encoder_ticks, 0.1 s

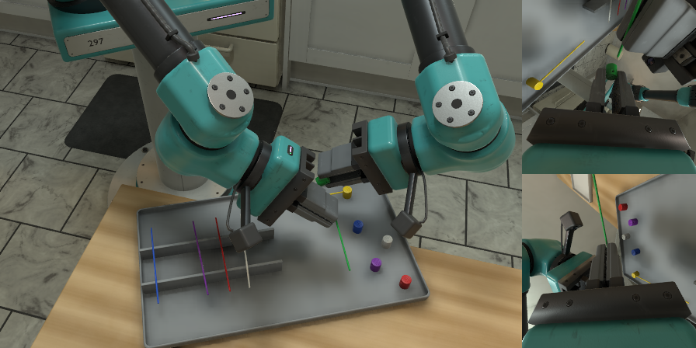R joints -13 59 69 63 26 -26, 799 57 117, 48 72 -50, -6 -54 -84, 1. L joints -2 67 45 34 95 159, 735 94 111, -42 -76 -50, -16 -48 86, 13. Camera 1149 -158 659, -61 22 -76, 34 94 0
1903,2721,2837,2766,2342,1747,1,2023,2813,2557,2438,3132,3855,13

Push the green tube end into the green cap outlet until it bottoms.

1904,2718,2844,2791,2344,1723,0,2024,2815,2554,2446,3134,3858,0
